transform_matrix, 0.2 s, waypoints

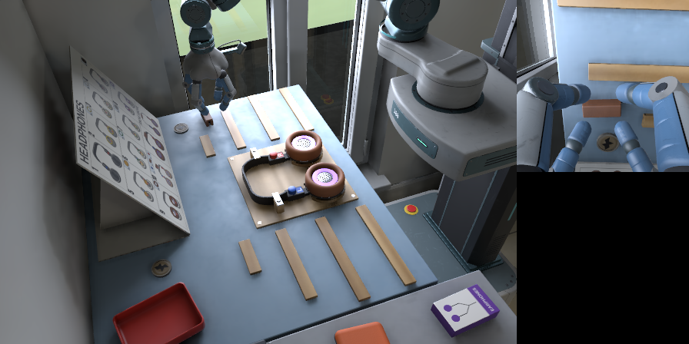R 558 -289 51, 0 0 -100, 68 73 -1, 48, tips 0 -33 158, 34 0 158, 0 34 158, -34 0 158. Camera 716 716 768, -19 -69 -70, -95 31 -5
matrix: -0.729 0.685 -0.004 0.558 0.685 0.729 -0.004 -0.289 0.000 -0.005 -1.000 0.051; gripper: 0.048; thumb: 0.000 -0.033 0.158; index: 0.034 0.000 0.158; middle: 0.000 0.034 0.158; ring: -0.034 0.000 0.158

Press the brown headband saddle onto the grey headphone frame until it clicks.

matrix: -0.729 0.685 -0.003 0.569 0.685 0.729 -0.004 -0.287 -0.001 -0.005 -1.000 0.041; gripper: 0.043; thumb: 0.000 -0.031 0.158; index: 0.031 0.000 0.157; middle: 0.000 0.031 0.158; ring: -0.031 0.000 0.158
